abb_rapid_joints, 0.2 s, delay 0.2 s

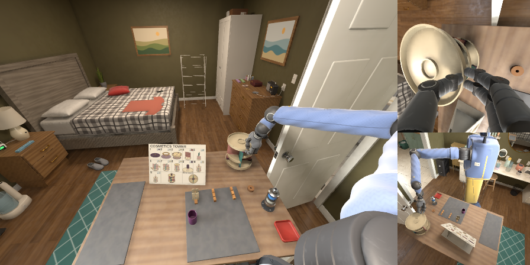R joints 103 84 -118 105 -58 -16 -57, 672 -712 235, 36 -10 -93, -89 25 -37, 0, tips 0 -10 177, 15 9 177, -15 9 178. Torso joints 882. Head -26 34. Camera 121 -71 918, 75 -35 -56, -43 -90 -2
MoveAbsJ [102.5,83.8,-117.7,105.0,-57.6,-16.1,-56.7], vmax, fine, tool0;
g_MoveTo 0.0;
Set_thumb [0.0,-10.1,176.6];
Set_index [15.2,9.3,177.1];
Set_middle [-15.2,9.3,177.5];
Set_torso [881.9];
Set_head [-25.6,34.2];

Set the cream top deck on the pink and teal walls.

MoveAbsJ [102.5,83.9,-117.7,105.1,-57.2,-16.2,-56.8], vmax, fine, tool0;
g_MoveTo 4.9;
Set_thumb [0.0,-14.6,176.5];
Set_index [15.2,14.0,177.4];
Set_middle [-15.2,14.0,177.8];
